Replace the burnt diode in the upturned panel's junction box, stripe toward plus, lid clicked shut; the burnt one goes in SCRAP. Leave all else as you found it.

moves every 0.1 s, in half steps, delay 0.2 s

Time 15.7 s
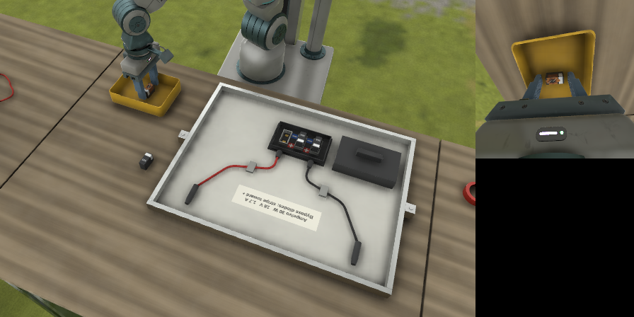C554 R442698450500600500458500409052e506593490

R500474500
R501452497
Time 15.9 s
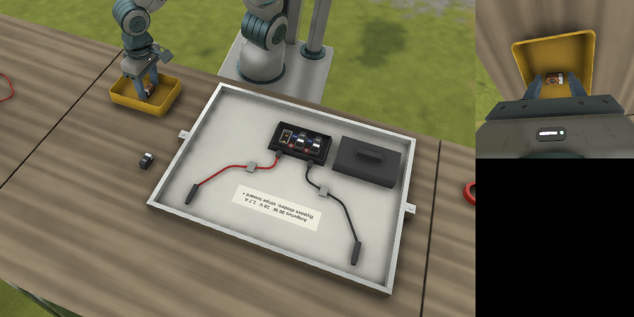C554 R442698450501600500458500409052e506593490

R502430490
R505432466500500500510
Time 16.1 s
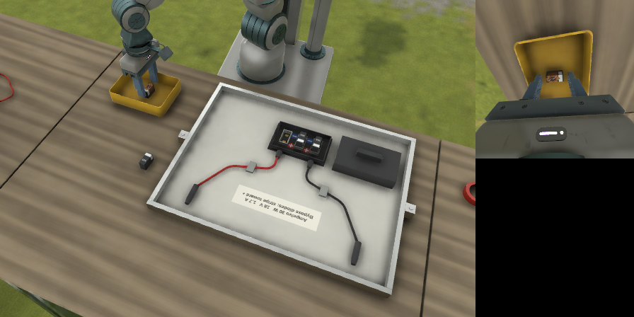C554 R442693450500600500458500409052e507592492

R507454431
R508482403
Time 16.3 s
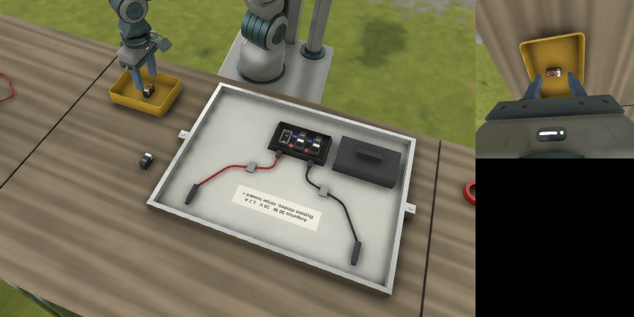C554 R443686447500600500458500409053e509591494

R510498393
R512504392500502500500
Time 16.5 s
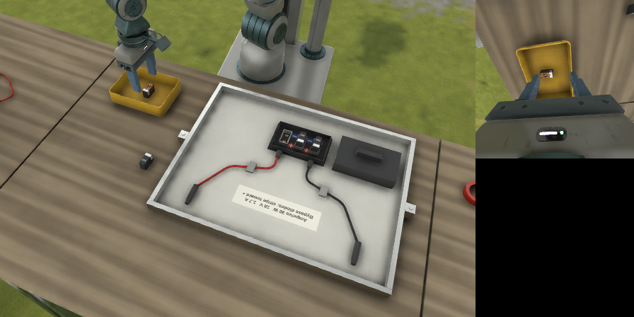C554 R444683438500600500458500409062e508592490

R512506392
R512506392
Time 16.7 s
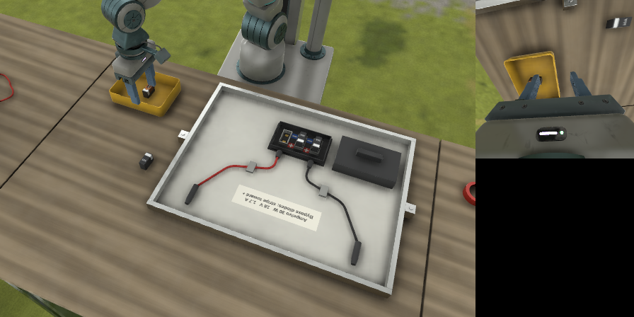C554 R445683427500600500457500410062e505594484

R512506392498502501500
R511506395
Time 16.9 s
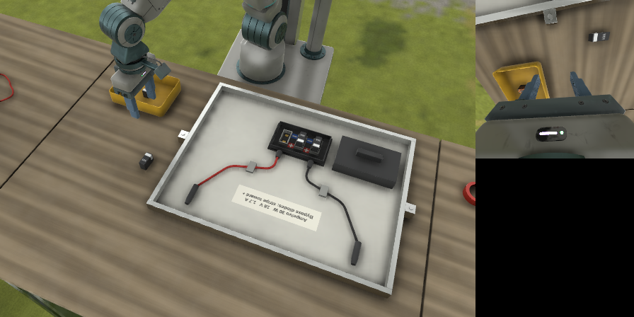C554 R446684416500600500457501410062e503597477

R510504402500502500500
R509504421
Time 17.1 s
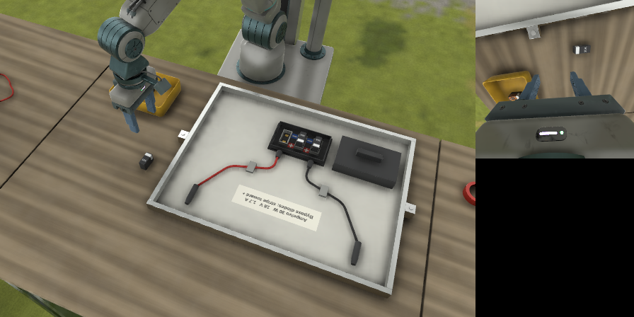C554 R448685405500600500456500410062e501600471

R506502443
R501502468
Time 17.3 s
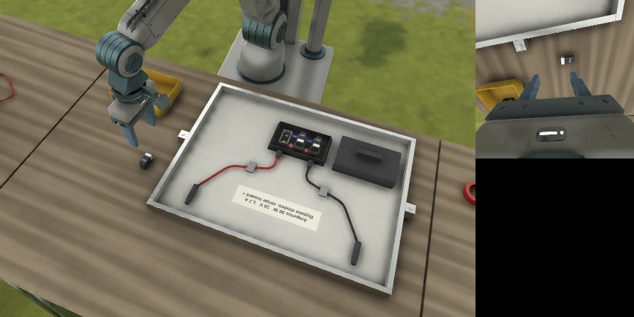C554 R449685396500600501456501410062e499603465

R500500487
hold
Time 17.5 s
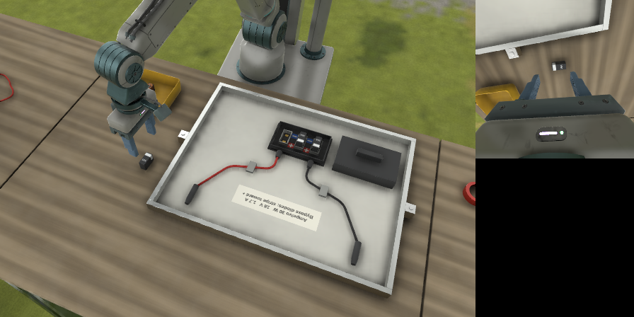C554 R449685392500600500456500410062e498605462

hold
R501500502
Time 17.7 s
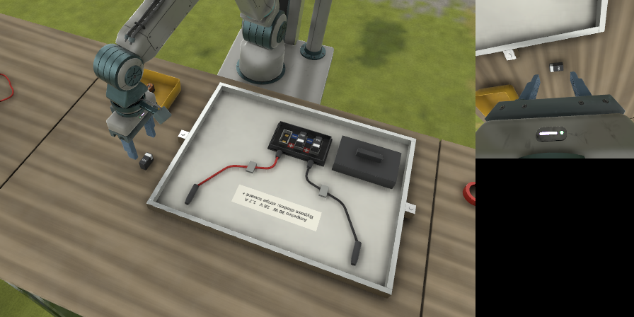C554 R449685392500600500456500410062e498605462

R502510499
R502526495500498500500
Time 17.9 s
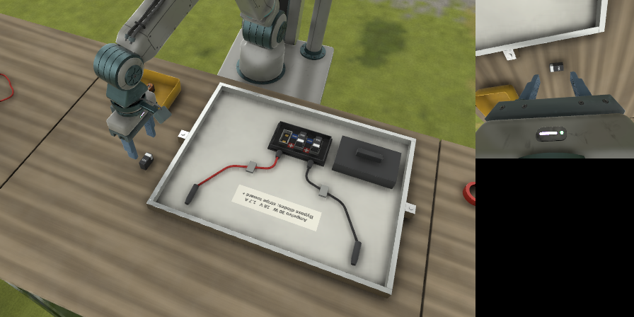C554 R449685392500600500456500410062e498605462

R501542493
R499550494
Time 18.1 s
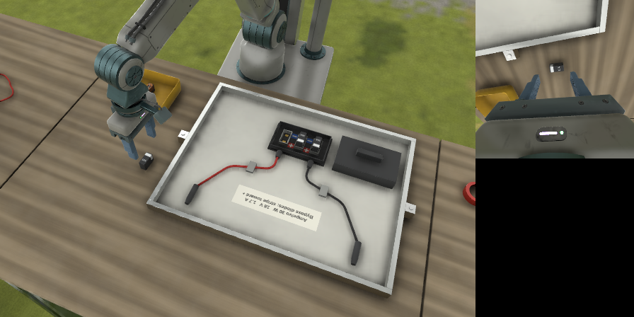C554 R449688391500600500456500410062e498605461

R501548497
R502542499
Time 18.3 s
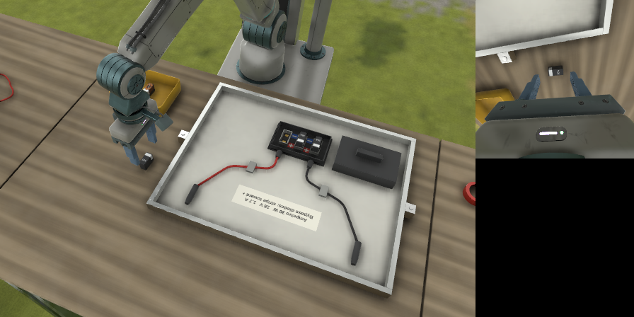C554 R449693391500600500456500410062e497607460

R500530500
hold
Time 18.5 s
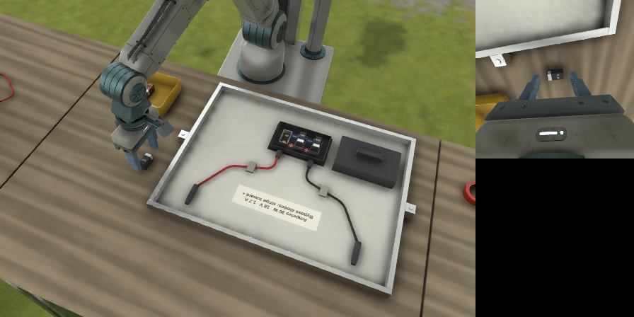C554 R449697391500600500456500410062e496608459

hold
hold
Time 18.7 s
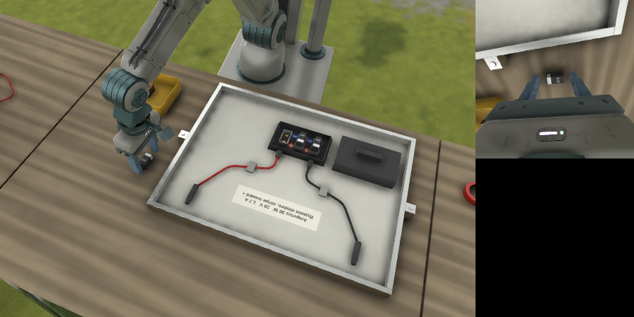C554 R449699391500600500456500410062e496608458

R500500500500498500460
R500500500500498500460
R500500500500500500460
